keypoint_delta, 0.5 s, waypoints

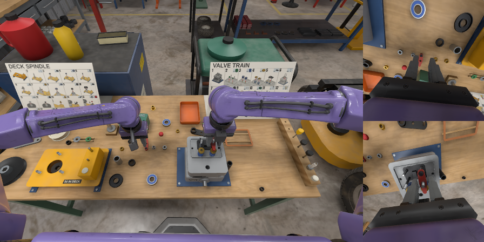R 117 513 288, 1 100 0, 100 -1 2, 28. L -173 588 323, 0 100 0, -100 0 -6, 28. Base. Camera 716, 0 80 60, 100 0 0

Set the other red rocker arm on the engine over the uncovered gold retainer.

R538459493496500499504500503 L500567558500499500500499502 B500500500
